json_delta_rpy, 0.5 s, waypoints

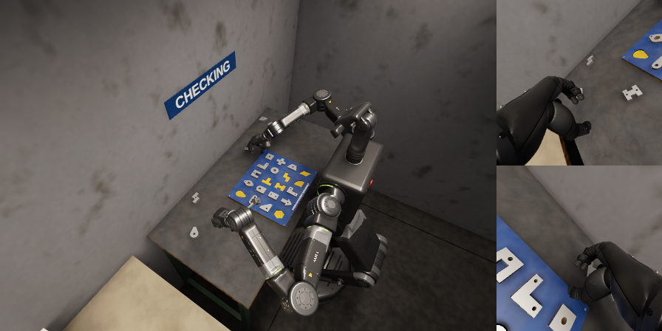R 518 -113 921, 0 0 -100, 97 25 -1, 40, tips 15 19 125, 23 74 126, 7 74 125, -10 40 66, -21 39 60. L 332 420 1067, 0 0 -100, -98 18 0, 44, tips 15 -17 124, 24 -76 125, 7 -76 125, -10 -40 66, -21 -39 59. Base. Camera -47 797 2050, 37 -54 -76, -84 -54 -3

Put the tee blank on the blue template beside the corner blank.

{"right": {"position": {"x": 91.6, "y": -65.1, "z": -23.0}, "rotation": {"roll": 0.4, "pitch": -0.3, "yaw": 9.5}, "grip": 0.42, "thumb": {"thumb_x": 0.1, "thumb_y": -0.3, "thumb_z": 0.1}, "index": {"index_x": 0.0, "index_y": 0.2, "index_z": 0.0}, "middle": {"middle_x": 0.0, "middle_y": -0.1, "middle_z": 0.0}, "ring": {"ring_x": 0.0, "ring_y": 0.0, "ring_z": 0.1}, "little": {"little_x": 0.3, "little_y": 0.2, "little_z": 0.1}}, "left": {"position": {"x": 0.7, "y": 0.1, "z": 0.0}, "thumb": {"thumb_x": 0.1, "thumb_y": 0.7, "thumb_z": 0.0}, "middle": {"middle_x": 0.0, "middle_y": 0.1, "middle_z": 0.0}, "ring": {"ring_x": -0.1, "ring_y": 0.0, "ring_z": -0.1}, "little": {"little_x": 0.3, "little_y": 0.0, "little_z": 0.0}}, "base": {"forward": -0.1, "left": 0.2, "turn_left": 0.0}}
